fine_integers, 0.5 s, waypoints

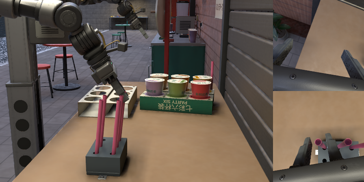R 320 -619 208, 54 1 -84, -2 -100 -3, 30. L 533 450 307, 61 -5 -79, -9 -100 -1, 104. Base. Camera 252 -1611 469, 10 97 -24, 99 -11 0
32013,-61894,20772,-29959,418,-8812,2998,53341,45030,30688,29464,-1311,10126,10377,0,0,0

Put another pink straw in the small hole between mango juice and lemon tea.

32024,-61904,20901,-29968,423,-8805,838,53344,45050,30677,29464,-1310,10123,10377,-8,0,1
